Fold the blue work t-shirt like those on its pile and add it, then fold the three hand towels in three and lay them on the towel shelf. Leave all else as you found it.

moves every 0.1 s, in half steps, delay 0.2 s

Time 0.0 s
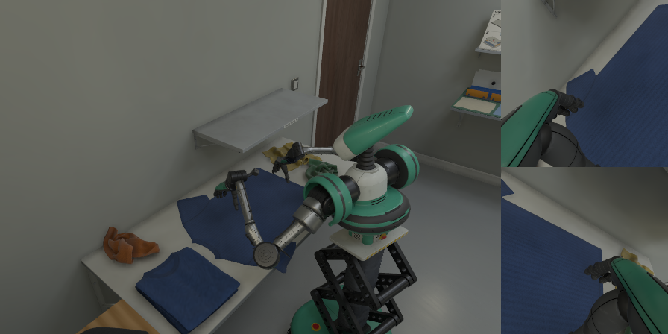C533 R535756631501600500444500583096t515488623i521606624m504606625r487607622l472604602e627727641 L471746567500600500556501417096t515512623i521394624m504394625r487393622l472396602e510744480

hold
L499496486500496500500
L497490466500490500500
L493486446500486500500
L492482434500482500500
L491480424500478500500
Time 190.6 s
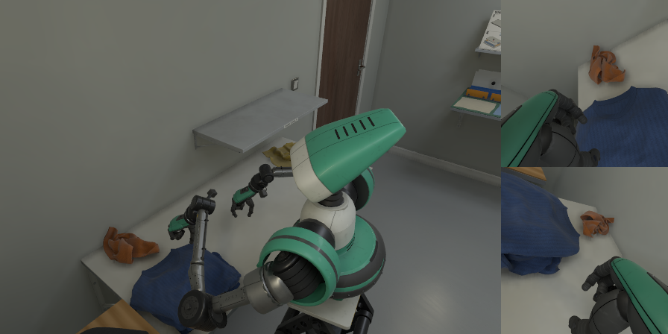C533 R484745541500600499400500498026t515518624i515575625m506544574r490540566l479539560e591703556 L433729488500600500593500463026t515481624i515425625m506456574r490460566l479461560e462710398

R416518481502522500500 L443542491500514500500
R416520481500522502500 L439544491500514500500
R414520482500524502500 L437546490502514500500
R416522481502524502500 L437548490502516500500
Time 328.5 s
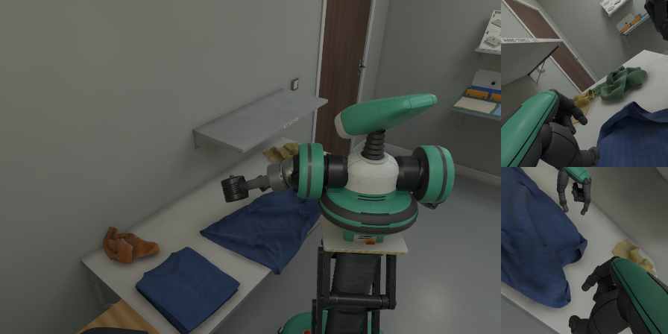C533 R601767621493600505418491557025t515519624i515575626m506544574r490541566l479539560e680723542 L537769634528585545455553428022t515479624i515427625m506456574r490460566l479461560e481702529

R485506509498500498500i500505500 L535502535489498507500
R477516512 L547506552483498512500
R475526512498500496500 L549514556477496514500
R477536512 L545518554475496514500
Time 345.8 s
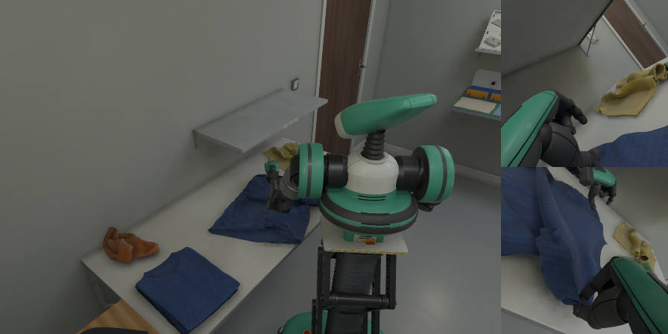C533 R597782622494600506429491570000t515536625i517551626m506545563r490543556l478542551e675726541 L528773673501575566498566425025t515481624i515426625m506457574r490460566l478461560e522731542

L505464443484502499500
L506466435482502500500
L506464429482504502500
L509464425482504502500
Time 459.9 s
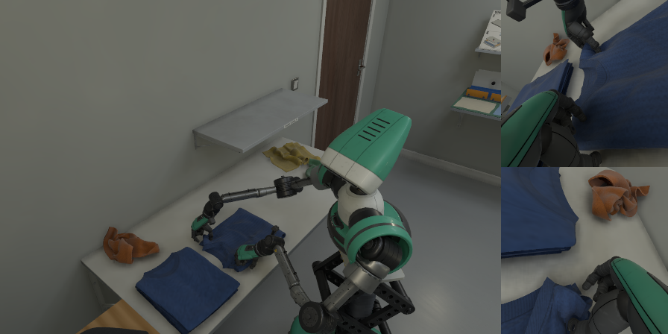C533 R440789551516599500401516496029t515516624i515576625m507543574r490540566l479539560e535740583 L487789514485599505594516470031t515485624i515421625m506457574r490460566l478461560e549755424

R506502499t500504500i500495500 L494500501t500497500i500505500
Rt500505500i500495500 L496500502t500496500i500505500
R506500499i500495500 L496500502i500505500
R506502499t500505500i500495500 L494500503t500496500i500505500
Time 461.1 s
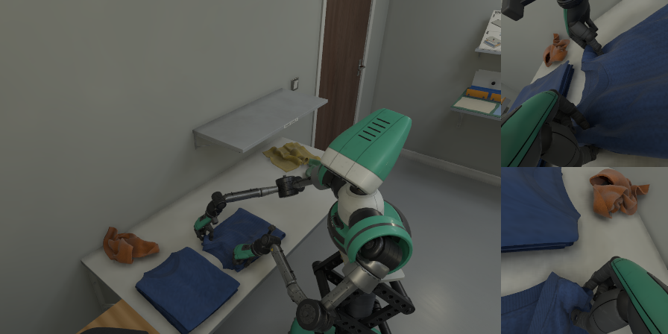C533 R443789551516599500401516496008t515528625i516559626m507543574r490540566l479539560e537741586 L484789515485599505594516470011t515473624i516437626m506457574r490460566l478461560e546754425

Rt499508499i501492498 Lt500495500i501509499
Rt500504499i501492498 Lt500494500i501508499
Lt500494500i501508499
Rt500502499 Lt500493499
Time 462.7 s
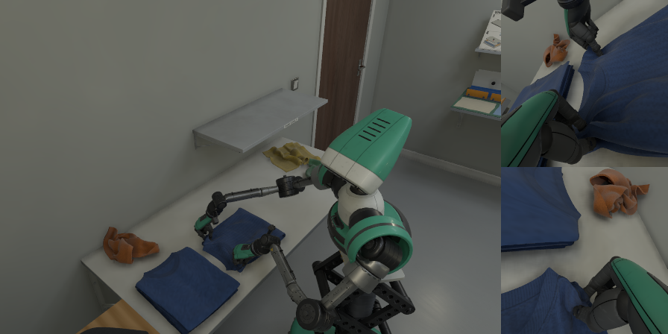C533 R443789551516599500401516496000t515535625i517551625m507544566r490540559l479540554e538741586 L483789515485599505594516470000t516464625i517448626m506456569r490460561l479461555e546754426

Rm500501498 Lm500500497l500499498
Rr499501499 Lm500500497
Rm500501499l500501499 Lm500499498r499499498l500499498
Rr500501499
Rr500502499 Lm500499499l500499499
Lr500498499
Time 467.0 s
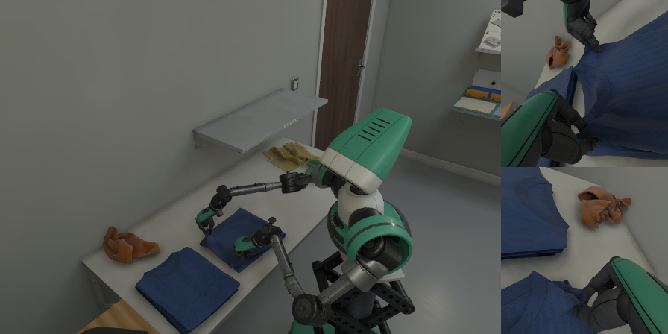C533 R444782553507600496400507496000t515535625i517551625m507545563r490543556l478542551e542740592 L485782515487599499594513469000t516464625i517448626m506455563r490457556l478459551e543752429

R495524494504500498500 L495524494506500495500
R498514498 L498512496
L500504498
hold
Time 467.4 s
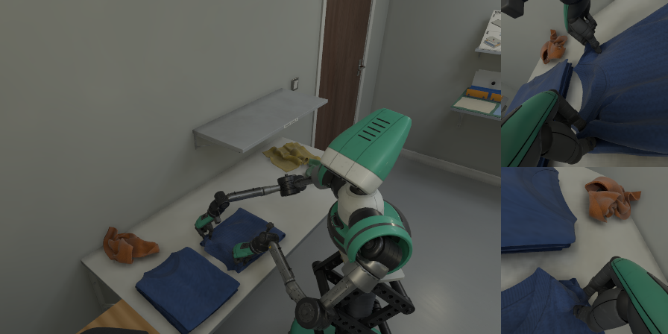C533 R443788552510599500401510496000t515535625i517551625m507545563r490543556l478542551e540741589 L484788514490599503595511470000t516464625i517448626m506455563r490457556l478459551e546753427

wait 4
Rt503524490i505477489m500500501r500500501l500499501 Lt502475490i505524488m500500501r500500501l500500501
Rt501505497i501499498m500499505r500498504l500500503 Lt500496497i501502498m500501505r500503503
R498498500t500484500i498525501m500499509r500497508l501498506 L502498500t500517500i499477501m500501506r500504506l501502505
Rt500477500i498529500m500501507r500498505l501498507 Lt500524500i499472499m500502508r500501505l501502507
R498496498t500474500i498530499m500500503 L502496500t499526501i498471499m500500505r500500504
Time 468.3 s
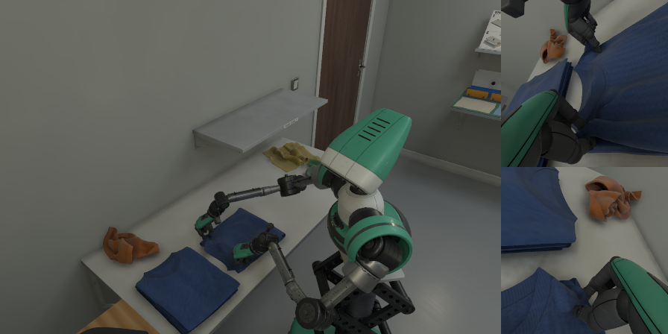C533 R443788552510600500401510496000t515535624i517551625m507544565r490542557l478541552e540742588 L484788514490599504595511470000t516463624i516447626m506456564r490458557l478458552e546754427

R498496498t500480499i499513499m500500502r500500502l500499503 L502496498t499516500i499487499m500499504r500500502l500501504e494494497
R496494498t500487499i500504500m500499503 L504496498t500505500m500499503r500500502l500500502
R496494500t500493499i500499500r500500502 L504496498t500499500i500501500r500500502
Rt500504500r500500502 L504496500i500501500r500500502
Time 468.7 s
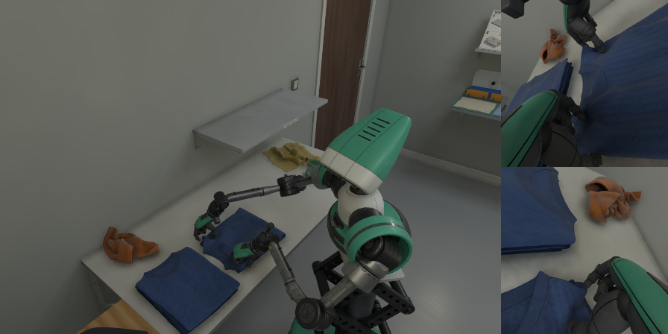C533 R442787551510600500401510496038t515510624i515582625m507544571r490540563l479539559e539741588 L484787514490599503595511470037t515489625i515418625m506456572r490460563l479461558e546753426

R498496500t500507501 L502494500r500500502
R498496500t500507501 L504494500
R496494500t500504501
R498496500500500498500 L502498500
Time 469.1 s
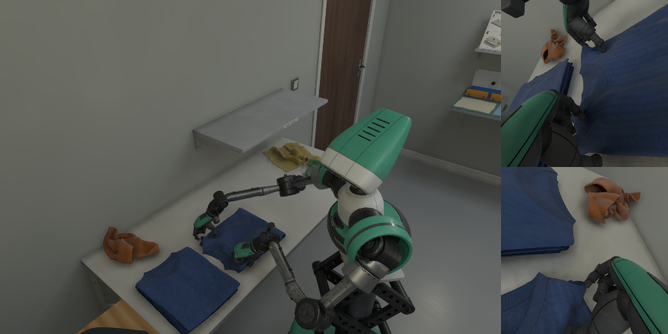C533 R442787551510600500401510496040t515508624i515581625m507544574r490540565l478539559e539741588 L485787514490599503595511470036t515488625i515418625m506456574r490460565l478461560e545753426

R498496500 L502496500
hold
R500498500 L502498500
hold
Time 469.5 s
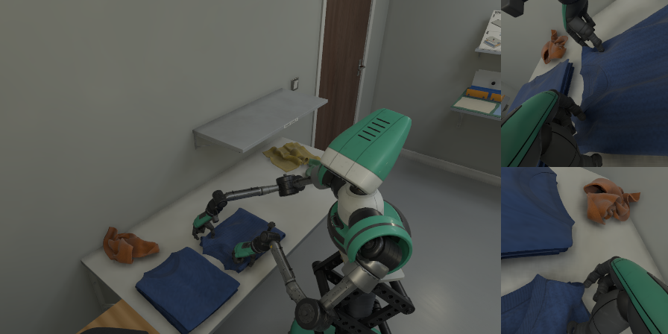C533 R441786551511599500401511496036t515512625i515581625m507544574r490540566l478539559e538741587 L485786514490599503595511470036t515488625i515419625m506456574r490460566l479461560e545753425

hold
R500502500 L500502500
R498506500 L500506500
R500510500 L502510502
R500512500 L502512502
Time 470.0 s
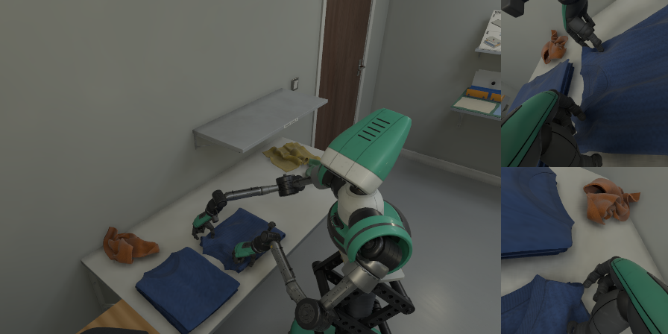C533 R441786552511599500401511496036t515512625i515581625m507544574r490540566l478539559e538741587 L486786514490599503595511470036t515488625i515419625m506456574r490460566l479461560e546753425

R500514502 L500514502
R498514502 L500514502
R500512500 L500510502
R500510500 L500508500
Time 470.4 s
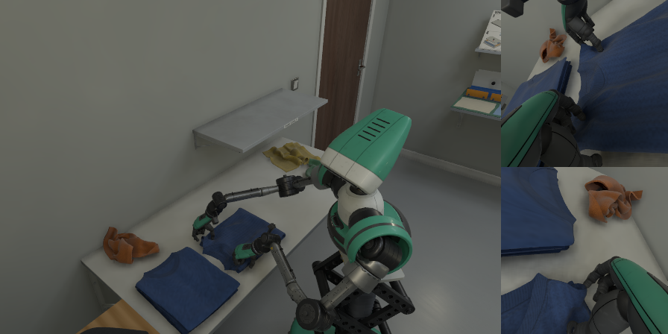C533 R440789552511599500401511496036t515512625i515581625m507544574r490540566l478539559e538741586 L486789514490599503595511470036t515488625i515419625m506456574r490460566l479461560e546754426

L500506500
R500508502t500502499
hold
hold
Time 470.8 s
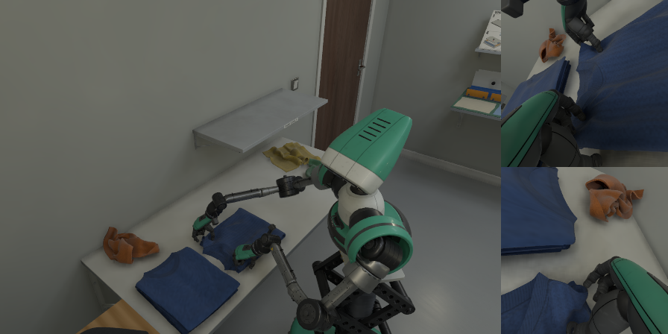C533 R440789552511599500401511496036t515511624i515581625m507544574r490540566l478539559e538741586 L486790514490599504595511470035t515488624i515419625m506456574r490460566l479461560e547754426

R502508502t500504500i501497500 L498506500t500498500i500503500
R504508502t500506501i500495501 L496506500t500496500i500505500
R504508502 L494506501i500505500
R504508502i500495500 L494506501i500505500
R504510502t500504500i501494500 L494506501t500496500i500505500
R504510502i500494500 L494506501t500496500i500505500
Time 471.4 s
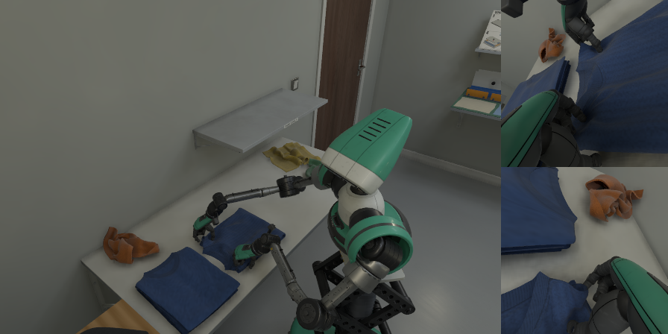C533 R441789552510599500401510496033t515513624i515578626m507544574r490540566l478539559e538742586 L485790514490599504595511470033t514487624i515422625m506456574r490460566l479461560e546754426

R506510501t500504500i500495500 L494508501t500495500i500505500
Rt500505500i500494500 L494508501i500505500
R504510504i500494500 L494508501t501495500i501505500
R504510504t500505500i500494500 L494508501t501495500i501506500
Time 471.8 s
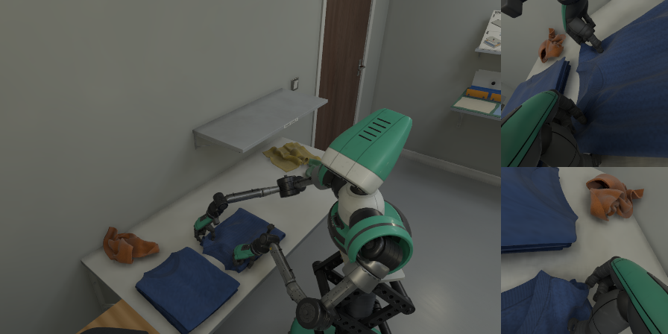C533 R442789552511599500401511496027t515516624i515571626m507544574r490540566l478539559e539742587 L485790515490599504595511470029t514485624i515426625m506456574r490460566l479461560e546754427

R506510501t500505500i500494500 L494508501t500495500i500506500
R506512501t500505500i501494500 L494508503t500495500i500506500
R504512504t500505500i501494500 L494508503t500494500i500506500
R504512504t500505500i500493500 L494510501i501507500
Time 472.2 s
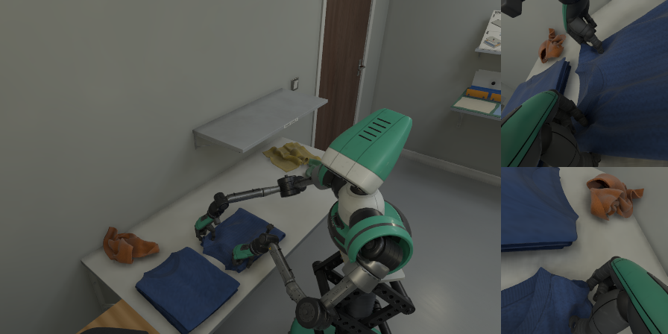C533 R443789552511599500401511496020t515519624i515565626m507544574r490540566l478539559e539742588 L484790515490599504595511470024t515482625i515430626m506456574r490460566l479461560e546754427

R504512504t500505500i500493500 L494510501t501494500i501508500
R504514504t500506500i501493499 L494510501t500494499i501508499
R506514501t500506500i501492499 L494510501t500494500i500504499
R506514501t499501500i501493499 L496510500t500494500
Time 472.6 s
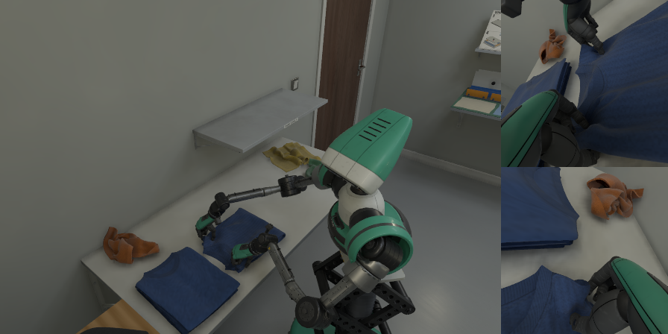C533 R444789552511599500401511496012t515523625i516557626m507544574r490540566l478539559e540742588 L483790515489599504595512470017t515477625i515435626m506456574r490460566l479461560e545753428

Ri501493499 L496510500
R504516502t500506499i501493498 L496510500t500493500
Rt501517496i503484494m500500498r500500498l501500498 L496510500t500493500
R504514504t502528491i505476488m500500497r500500497 Lt500492499
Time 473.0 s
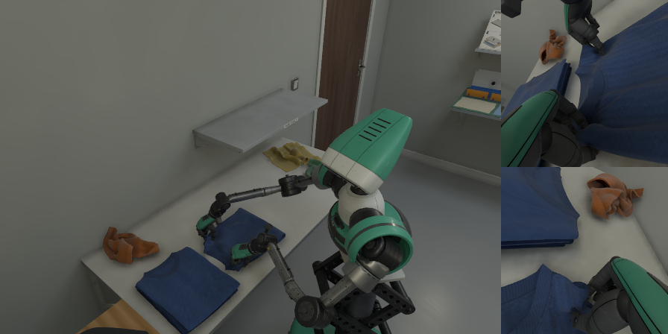C533 R444789552511599500401511496008t515525624i516552626m507544574r490540566l478539559e541742589 L482790516489599504595512470012t514473625i515437626m506456574r490460566l479461560e545753428

Rt503531489i505474485m500500497l501500497 Lt501492499
Rm500500497r500500497 Lt501492499
Rt503530489m500500497r500500497l501500497
Rt503530489m500500497 Lt501497499
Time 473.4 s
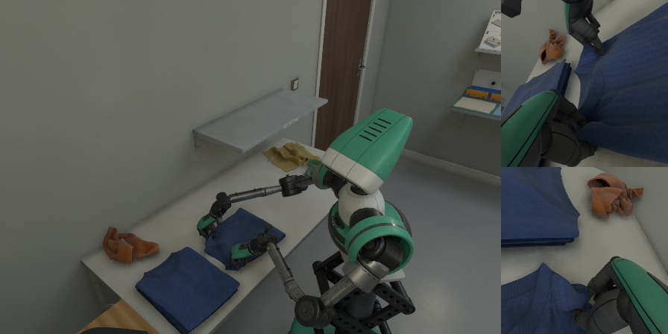C533 R445789552511599500401511496001t516529624i518546624m507544572r490540563l479539557e541742589 L482790516489599504595512470006t514468625i515438626m506456574r490460566l479461560e545753428

Rt503531489i506474485m500500497r500500497l500500498 Lt502487496i502512497m500500499r500500499l500500499
Rm500500497l500500498 Lt503477491i504522492m500500497r500500497l501500497
Rm500500497r500501497l500501498 Lt504470487i506528487
Rm500500497l500501498 Li505526488m500500497r500500497
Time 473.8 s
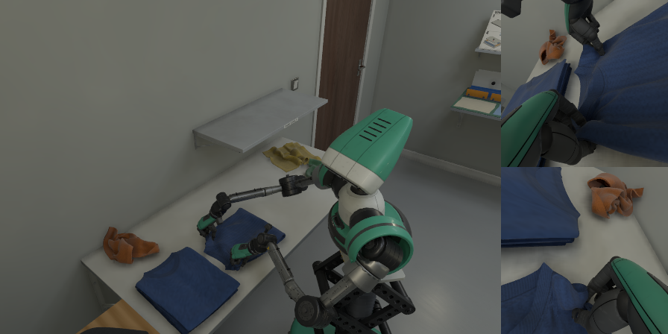C533 R445789552511599500401511496000t515530624i517546624m507544568r490540560l479539554e541743589 L482790516489599504595512470003t515465625i515438625m506456574r490460566l478461559e545753428

Lt503474488i505524489m500500497r500500497l500500498
Rm500501498r499501499l500501499 Lm500500497l500500498
Lm500500497r500500497l500500498
Rr500501499l500501499 Lm500500497r500500497l501499498
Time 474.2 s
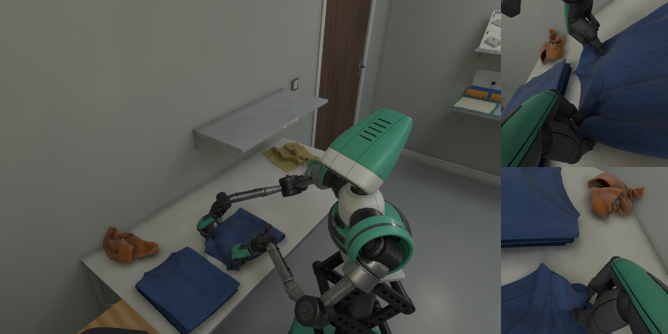C533 R445789552511599500401511496000t515531624i517547624m507544564r490541557l479540552e541742589 L482790516489599504595512470000t515462624i516442624m507456570r490460561l479461556e545753428

Rr500501499l500501499 Li505525489m500500497l501499498
R498512502r500502499 L498508500m500500497r500499498l500499498
R498508502 L498504500m500500497l500500498
R498502502 L498498498t503474488i505525488m500500497r499499498l500499498
R498496502 L498490498r499499499l500499499
